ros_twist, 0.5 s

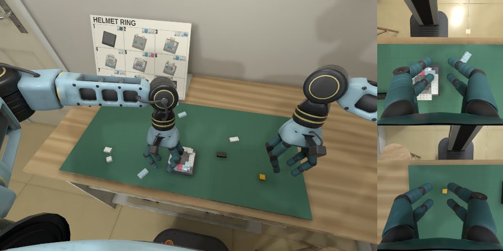R 353 -204 931, -37 1 -93, 1 100 1, 27, tips 19 -22 131, 19 21 131, -19 22 131, -19 -22 131. L 328 124 874, -37 0 -93, 2 100 0, 27, tips 19 22 131, 19 -22 131, -19 -20 130, -19 22 131. Base. Head 10 53. Camera 125 12 1358, 59 10 -80, 17 -98 0

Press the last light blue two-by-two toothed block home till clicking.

right_twist: {linear: {x: 0.000, y: -0.002, z: 0.000}, angular: {x: 0.00, y: 0.00, z: 0.00}}
right_gripper: {position: 0.027}
right_thumb: {thumb_x: 0.000, thumb_y: 0.000, thumb_z: 0.000}
right_index: {index_x: 0.000, index_y: 0.000, index_z: 0.000}
right_middle: {middle_x: 0.000, middle_y: 0.000, middle_z: 0.000}
right_ring: {ring_x: 0.000, ring_y: 0.000, ring_z: 0.000}
left_twist: {linear: {x: -0.001, y: -0.002, z: -0.006}, angular: {x: 0.00, y: 0.00, z: 0.00}}
left_gripper: {position: 0.027}
left_thumb: {thumb_x: 0.000, thumb_y: 0.000, thumb_z: 0.000}
left_index: {index_x: 0.000, index_y: 0.000, index_z: 0.000}
left_middle: {middle_x: 0.000, middle_y: -0.003, middle_z: 0.001}
left_ring: {ring_x: 0.000, ring_y: 0.000, ring_z: 0.000}
cmd_vel: {linear: {x: 0.000, y: 0.000}, angular: {z: 0.000}}
head: {pan: 0.00, tilt: 0.00}
